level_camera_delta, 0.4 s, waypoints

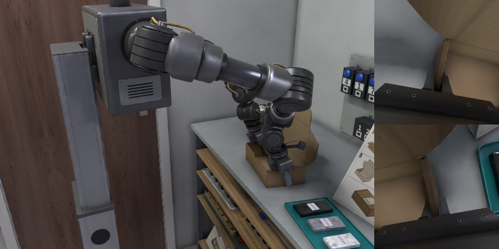R 345 688 1074, 34 94 6, 17 0 -99, 9. L 315 679 1302, 41 91 7, 17 0 -99, 11. Base. Camera 707, -1 39 92, 100 4 0

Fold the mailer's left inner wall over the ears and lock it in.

R501506498500499499498 L501522499501500499499 B500500500
